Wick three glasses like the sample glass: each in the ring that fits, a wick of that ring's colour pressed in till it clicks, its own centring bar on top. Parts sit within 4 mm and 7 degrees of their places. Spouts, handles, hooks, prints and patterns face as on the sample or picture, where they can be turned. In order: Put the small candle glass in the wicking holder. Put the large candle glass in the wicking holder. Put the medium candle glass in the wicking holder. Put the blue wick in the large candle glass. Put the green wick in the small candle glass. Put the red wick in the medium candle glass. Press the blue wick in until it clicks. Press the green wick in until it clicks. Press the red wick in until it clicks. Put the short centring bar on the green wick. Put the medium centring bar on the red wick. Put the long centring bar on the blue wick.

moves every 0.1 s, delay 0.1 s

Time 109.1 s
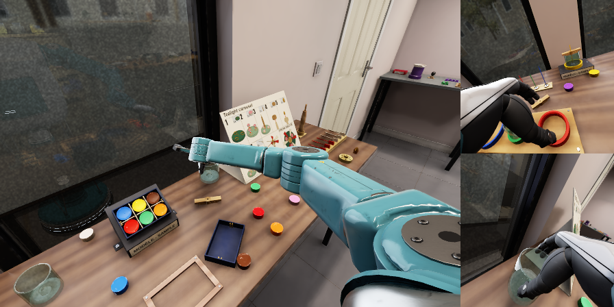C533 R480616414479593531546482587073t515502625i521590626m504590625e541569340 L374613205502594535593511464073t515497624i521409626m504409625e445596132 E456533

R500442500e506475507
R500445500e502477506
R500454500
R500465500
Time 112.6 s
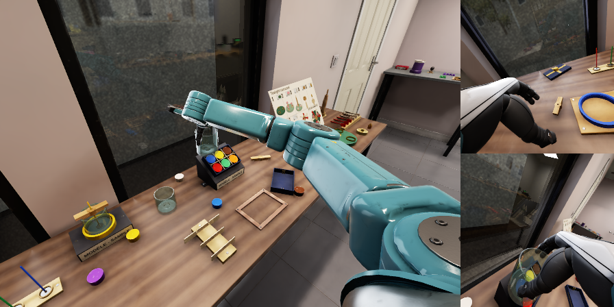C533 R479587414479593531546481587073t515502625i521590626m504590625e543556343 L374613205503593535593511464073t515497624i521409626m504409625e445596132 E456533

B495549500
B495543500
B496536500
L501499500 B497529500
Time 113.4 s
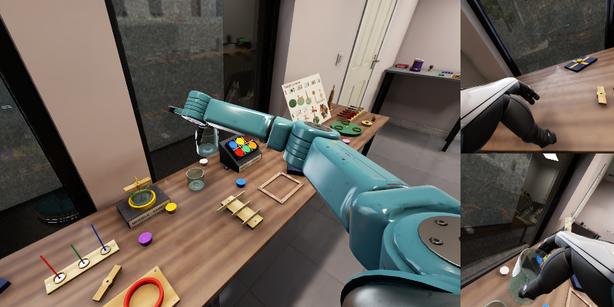C533 R480587414479593531546481587073t514502625i521590626m504591625e543556344 L374613205503593535593511464073t515497624i521409626m504409625e445596132 E456533

hold
hold
hold
hold
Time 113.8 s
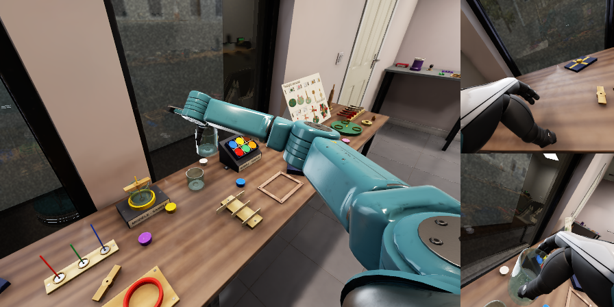C533 R479587414479593531546481587073t515502625i521590626m504590625e543556343 L374613205503594535593511464073t515497624i521409626m504409625e445596132 E456533

hold
E501501
E518507
E547519
E581533
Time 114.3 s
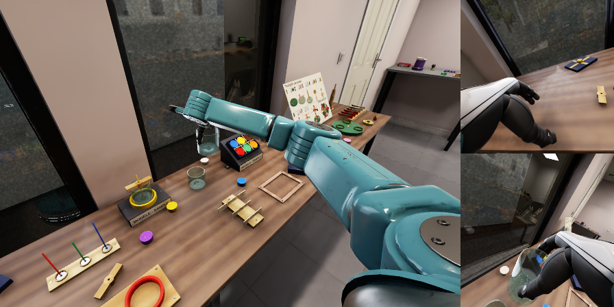C533 R480587414479593531547481586073t515502625i521590626m504590625e544556343 L374613206503594535592511463073t515497624i521409626m504409625e445596132 E456533

E608544
E621549
E616547
E594539
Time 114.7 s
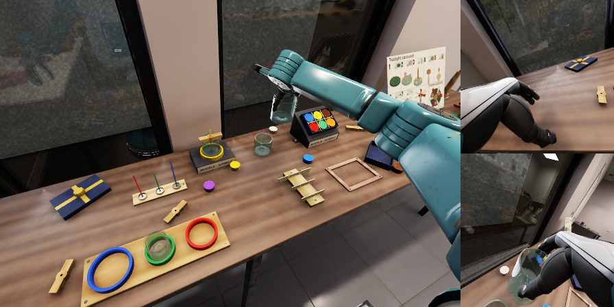C543 R559583408494593537578481560073t515502625i521590626m504590625e588552317 L377609262517594531569511429073t515497624i521409626m504409625e411592166 E481543

E559525
hold
hold
hold
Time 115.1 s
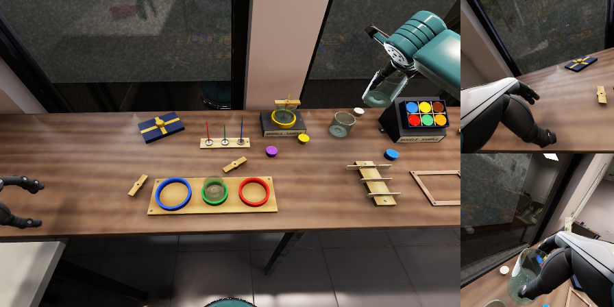C550 R614580382506593537593481531073t515502625i521590626m504590625e612549287 L394606302526594524543511410073t515497624i521409626m504409625e395589200 E499551

hold
Rt503524499m500493500
hold
R498499499
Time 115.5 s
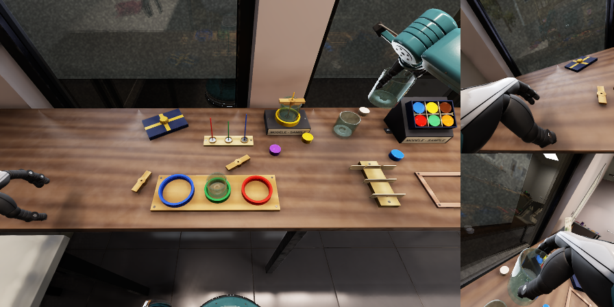C551 R616580381506593537593481530073t515502625i521590626m504590626e612549286 L395606303526594524542511410073t515497624i521409626m504409625e395589201 E500551

R487500495500497500500
R473501489500492500500
R460502484500489500500
R452503481499487500500
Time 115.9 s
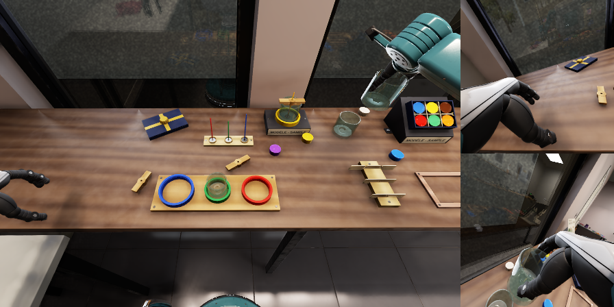C551 R608581378504593538591481537073t516502625i521590626m504590626e614550284 L395606303526594524542511410073t515497624i521409626m504409625e395589201 E500551

R448503480499486500500e504503495
R448503479500486500500e502502497
R448503479500486500500e499504500
R448504480499485500500e496505503
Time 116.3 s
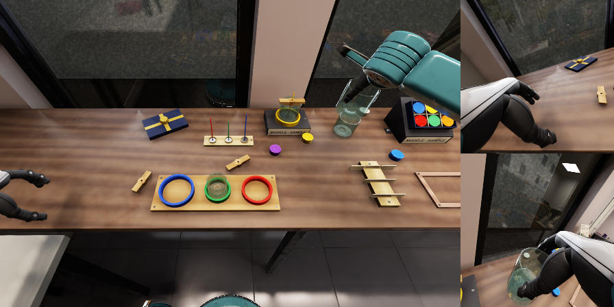C551 R586582369496593538582481555073t516502625i521590626m504590626e615552282 L395606304526594524542511410073t515497624i521409626m504409625e395589202 E500551

R448505480499485500500e493506505
R448504480499485500500e491505507
R447503480499486500500e489505509
R448503480499486500500e487506510
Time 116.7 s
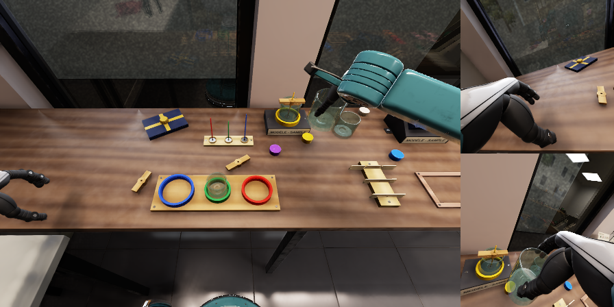C551 R563585360489593535568481571073t516502625i521590626m504590626e612555284 L395606303526594524542511410073t515497624i521409626m504409625e395589202 E500551

R448503480500485501500e483507511
R448503480500485501500t500524499e482507512
R448504480499486500500e479506513
R448504480499486500500e476506514
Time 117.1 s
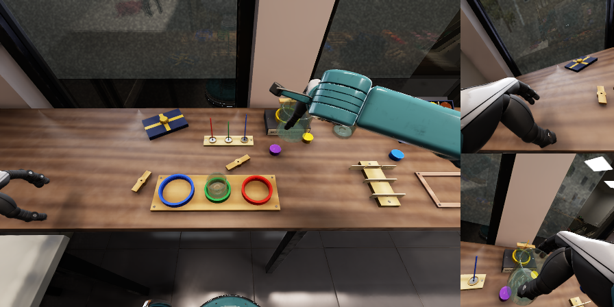C551 R540586351481593532551482584073t516502625i521590626m504590626e606558289 L395606303526594524542511410073t515497624i521409626m504409625e395589202 E500551

R448503480500486500500e475506514
R448504480500485500500e473506513
R448503481500485500500e471505512
R448503480499486500500e469504512
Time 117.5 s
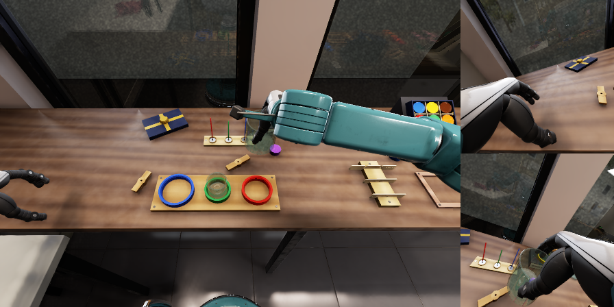C551 R518588343476593527532482593073t515502625i521590626m504590626e595560295 L395606303526594524542511410073t515497624i521409626m504409625e395589201 E500551

R448503480499486500500e468504511
R448504480500485500500e467504509
R448504480500486501500e466503508
R448503480500486501500e465502507
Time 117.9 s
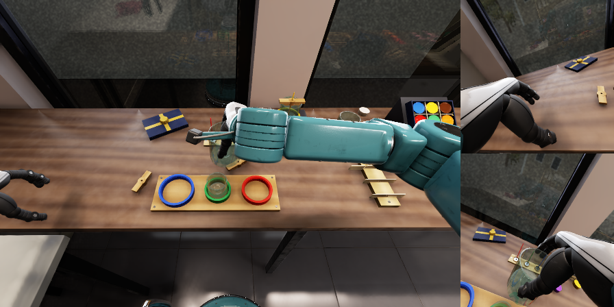C551 R495591334471593520511482598073t515502625i521590626m504590626e581562299 L395606304526594524542511410073t515497624i521409626m504409625e395589202 E500551

R448503481500485500500e465502505
R449507481500485500500e465503502
R454518483499487500500e470508498
R461529485499489500500e476513495
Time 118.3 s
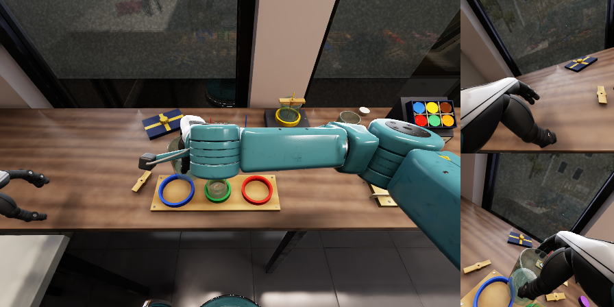C551 R473594325467594513490482598073t515502625i521590626m504590626e565564301 L395606303526594524542511410073t515497624i521409626m504409625e395589202 E500551

R476533490500493501500e485516493
R489531496e494515493
R498520499
R500507499500500500500
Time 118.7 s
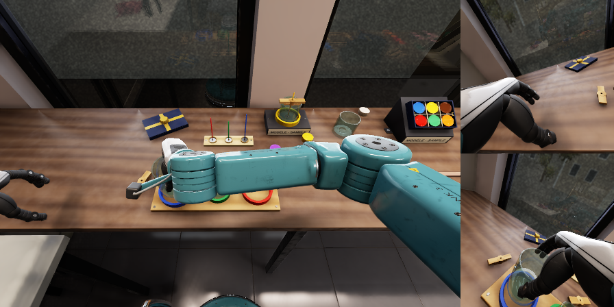C551 R463607322466593510482483597073t515502625i521590626m504590626e558569299 L395606303526594524542511410073t515497624i521409626m504409625e395589202 E500551

hold
hold
Rt503524499
hold
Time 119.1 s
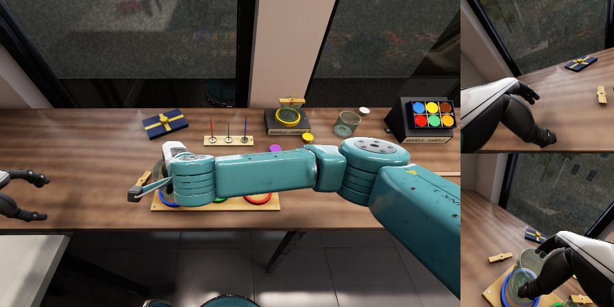C551 R463608322466593510482483597073t515502625i521590626m504590626e558570298 L395606304526593524542511410073t515497624i521409626m504409625e395589202 E500551

hold
hold
hold
R502499501
hold
